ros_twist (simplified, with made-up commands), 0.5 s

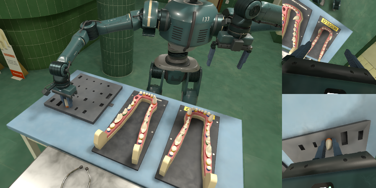R 422 -580 13, 0 0 -100, -30 -95 0, 23. L 416 100 320, 0 0 -100, 0 100 0, 110. Base. Camera 1074 -199 677, -76 -2 -64, -8 99 6

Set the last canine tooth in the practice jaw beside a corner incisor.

right_twist: {linear: {x: 0.000, y: 0.001, z: 0.023}, angular: {x: 0.00, y: 0.00, z: 0.00}}
right_gripper: {position: 0.000}
left_twist: {linear: {x: 0.000, y: 0.000, z: 0.000}, angular: {x: 0.00, y: 0.00, z: 0.00}}
left_gripper: {position: 0.110}
cmd_vel: {linear: {x: 0.000, y: 0.000}, angular: {z: 0.000}}
